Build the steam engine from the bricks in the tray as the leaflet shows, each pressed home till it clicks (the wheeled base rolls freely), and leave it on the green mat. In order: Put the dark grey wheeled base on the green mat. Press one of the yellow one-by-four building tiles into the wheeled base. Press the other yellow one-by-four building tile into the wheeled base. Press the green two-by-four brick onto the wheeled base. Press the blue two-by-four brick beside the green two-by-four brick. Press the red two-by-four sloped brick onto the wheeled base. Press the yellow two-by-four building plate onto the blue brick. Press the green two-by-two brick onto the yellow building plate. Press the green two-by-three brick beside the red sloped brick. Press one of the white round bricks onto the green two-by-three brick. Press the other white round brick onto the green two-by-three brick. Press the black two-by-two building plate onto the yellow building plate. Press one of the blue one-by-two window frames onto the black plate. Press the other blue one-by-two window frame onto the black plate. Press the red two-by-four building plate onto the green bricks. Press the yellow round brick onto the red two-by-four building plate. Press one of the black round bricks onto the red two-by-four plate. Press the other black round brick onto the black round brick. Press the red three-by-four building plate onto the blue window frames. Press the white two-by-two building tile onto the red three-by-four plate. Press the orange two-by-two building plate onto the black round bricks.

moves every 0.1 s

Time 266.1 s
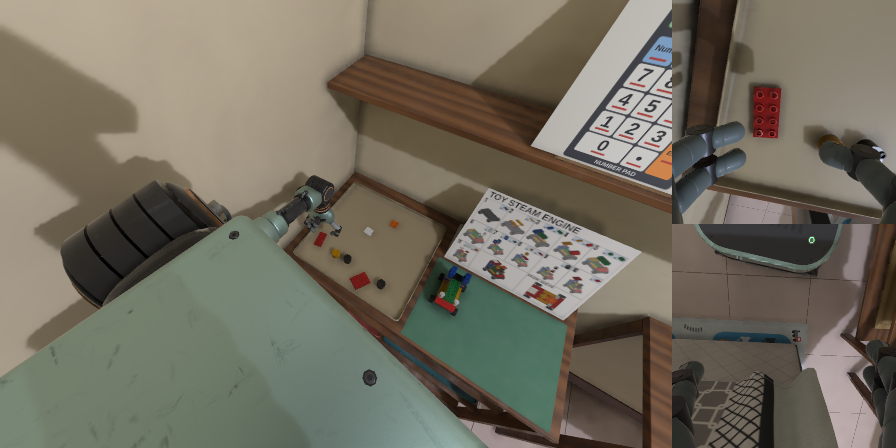C556 R570746186500600500548500587126t500425646i512574647m488574647e536619163 L489697379502600499593497463055t500535634i512463639m488463639e447617315 E544556

hold
Li500497502m500497502
hold
hold
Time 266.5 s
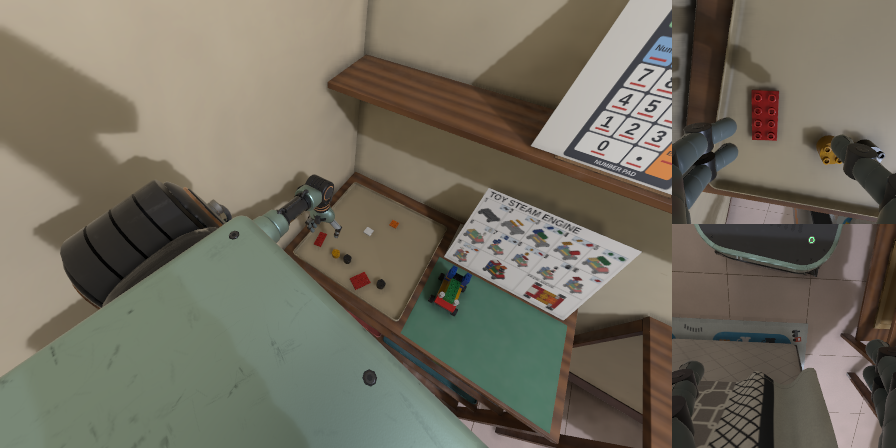C556 R570746186500600500548500587126t500425646i512574647m488574647e536619163 L490697380503600498592496462076t500547646i512454646m488454647e448616316 E544556

hold
L499499498
hold
hold
hold
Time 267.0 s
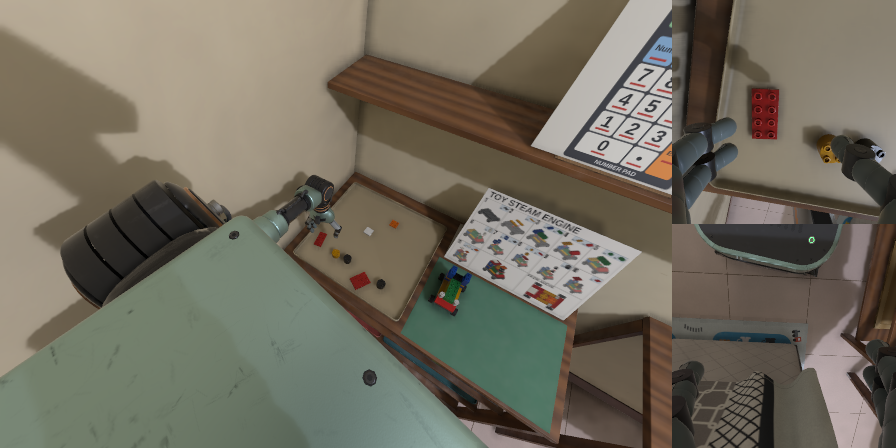C556 R570746186500600500548500587126t500425646i512574647m488574647e536619163 L490697380503600498592496462076t500547645i512454646m488454647e448616315 E544556

L499508499
L500518499
L500527499
L501530500
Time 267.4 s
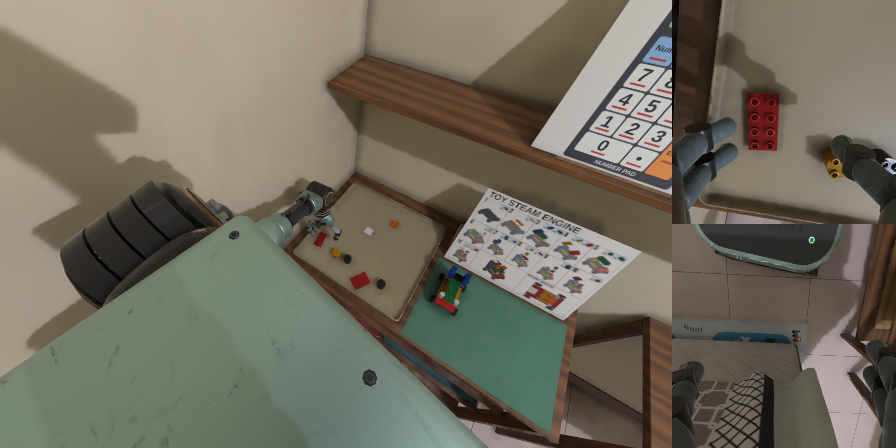C556 R570746186500600500548500587126t500425646i512574647m488574647e536619163 L490705380503600498592496462076t500547645i512454646m488454647e451617316 E544556

L500526499
L500518499
L499508499
L499502499
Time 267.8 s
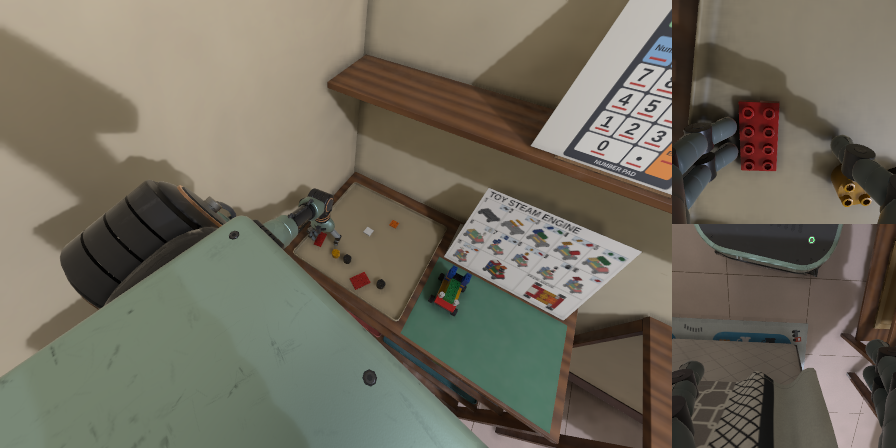C556 R570746186500600500548500587126t500425646i512574647m488574647e536619163 L490712380503600498592497462076t500547645i512454646m488454646e456617317 E544556

hold
hold
L504500495
L509500492
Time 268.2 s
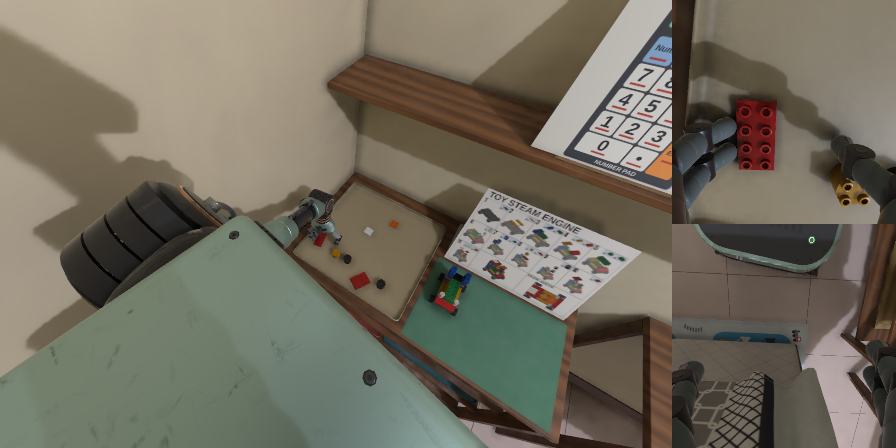C556 R570746186500600500548500587126t500425646i512574647m488574647e536619163 L491712379503600499592497462077t500547645i512454646m488453646e457617317 E544556

L512500490
L511500490
L507499493m500502500
hold
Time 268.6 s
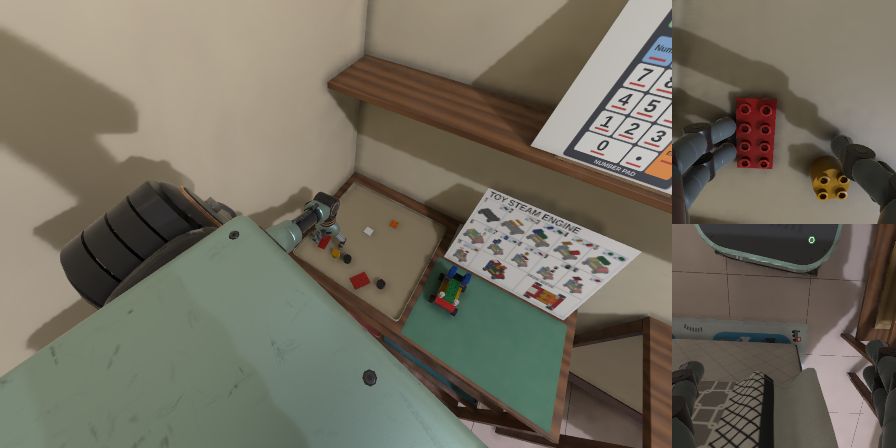C556 R570746186500600500548500587126t500425646i512574647m488574647e536619163 L494712376503600499592497462077t500547645i512454646m488453646e458618315 E544556

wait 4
L500500500
hold
Li500501501
hold
hold
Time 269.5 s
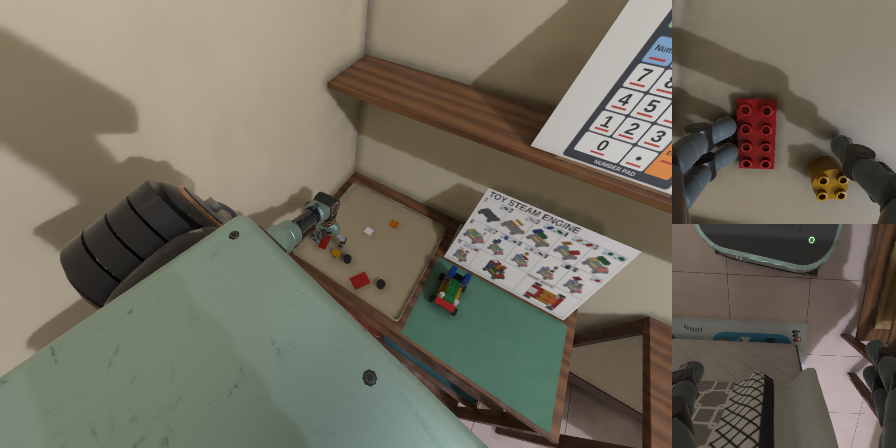C556 R570746186500600500548500587126t500425646i512574647m488574647e536619163 L495712376503600499592497462076t500547645i512454647m488454646e458618315 E544556

L500497500t500494494i500509491m500509491
L500493500t500489489i500512487m500512486
L500486500t500488486i500512486m500512486
L499480499t500489490i500506493m500502496
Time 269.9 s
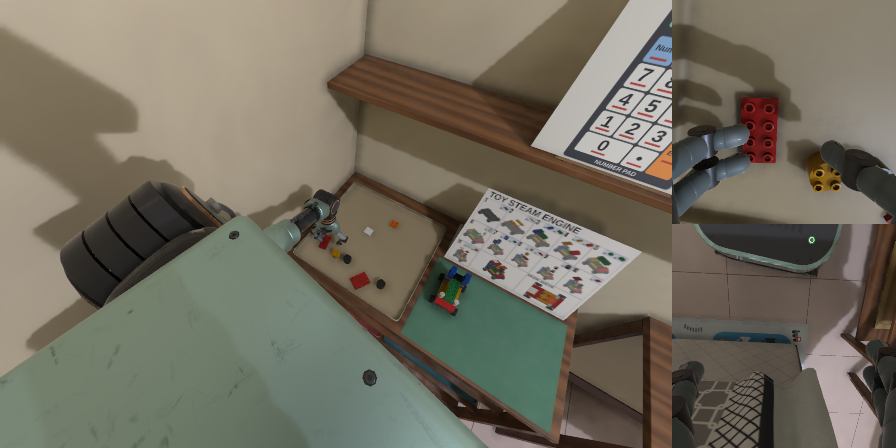C556 R570746186500600500548500587126t500425646i512574647m488574647e536619163 L495708376503600499592497462050t500535633i512468633m488468633e456618314 E544556

L496472501501500501500t500496501i500499502m500499502
L492468503501500502500t500506505i500501498m500502498
L489475506501500502500t500503499i500503497
L487486508500500502500t500498494i500503496
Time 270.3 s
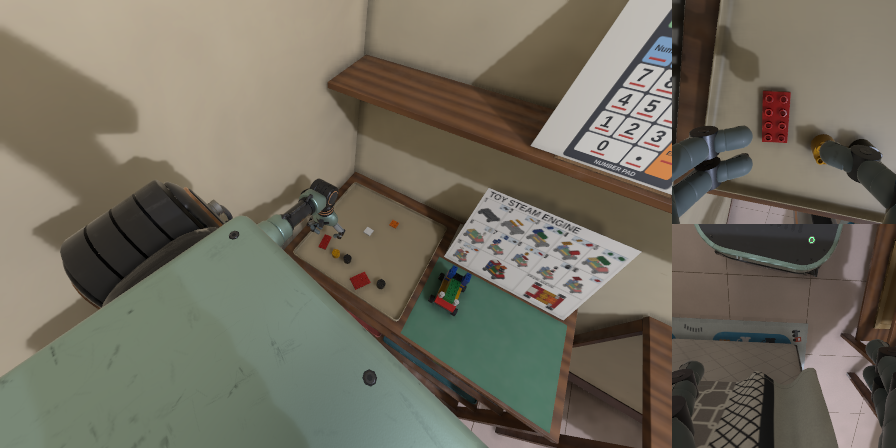C556 R570746186500600500548500587126t500425646i512574647m488574647e536619163 L491698378501600500592499462048t500535633i512470631m488470631e450618314 E544556

L490494505t500495495i500502499m500502499
Lt500499500
Lt500500501i500503499m500503499
Lt500502501i500501500m500501500
Lt500499499i500502500m500502500
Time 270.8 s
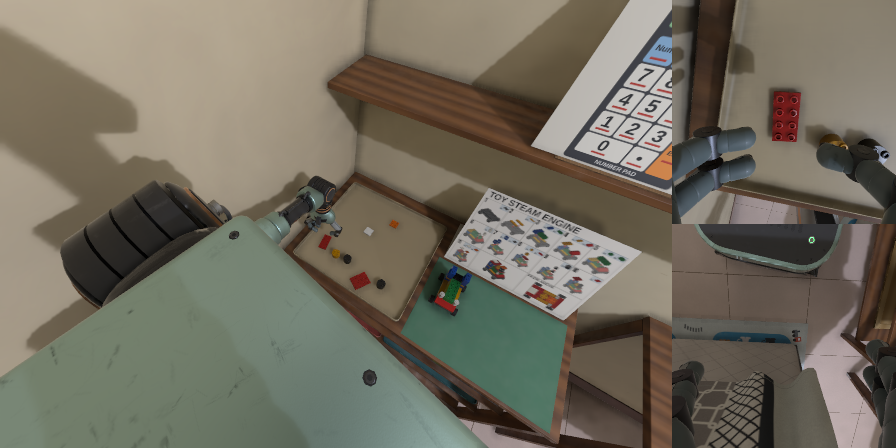C556 R570746186500600500548500587126t500425646i512574647m488574647e536619163 L490697379500600500592500462044t500532631i512472630m488472630e448617315 E544556

Lt500498498i500499500m500499500
L500506500t500499499i500500499m500501500
L501517501t500499499i500501499
L502529500t500499499i500499500m500499500
